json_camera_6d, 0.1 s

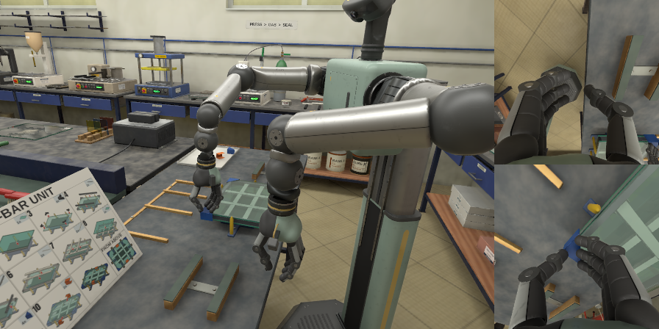R -137 142 1047, -3 93 35, 87 -15 47, 11, tips 0 -23 145, 23 7 146, 0 6 146, -23 7 146. L 69 232 702, -2 93 35, -94 -14 31, 22, tips 0 21 145, 23 -19 147, 0 -19 146, -23 -18 146. Base. Camera 1456, 3 -93 -36
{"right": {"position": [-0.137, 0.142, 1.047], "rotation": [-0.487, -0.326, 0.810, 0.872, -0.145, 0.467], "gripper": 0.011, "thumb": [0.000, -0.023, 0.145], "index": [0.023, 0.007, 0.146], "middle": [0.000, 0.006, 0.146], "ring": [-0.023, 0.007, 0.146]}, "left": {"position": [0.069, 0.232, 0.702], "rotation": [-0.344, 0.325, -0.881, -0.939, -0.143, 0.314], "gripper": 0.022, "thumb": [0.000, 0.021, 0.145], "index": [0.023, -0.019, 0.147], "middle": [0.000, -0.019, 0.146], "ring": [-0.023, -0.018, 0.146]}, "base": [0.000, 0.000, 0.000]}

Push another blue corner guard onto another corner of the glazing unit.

{"right": {"position": [-0.123, 0.141, 1.055], "rotation": [-0.490, -0.327, 0.808, 0.872, -0.169, 0.460], "gripper": 0.000, "thumb": [0.000, 0.007, 0.131], "index": [0.023, -0.005, 0.140], "middle": [0.000, -0.005, 0.140], "ring": [-0.023, -0.005, 0.140]}, "left": {"position": [0.070, 0.232, 0.702], "rotation": [-0.344, 0.324, -0.881, -0.939, -0.143, 0.314], "gripper": 0.021, "thumb": [0.000, 0.020, 0.144], "index": [0.023, -0.018, 0.146], "middle": [0.000, -0.019, 0.147], "ring": [-0.023, -0.019, 0.146]}, "base": [0.000, 0.000, 0.000]}
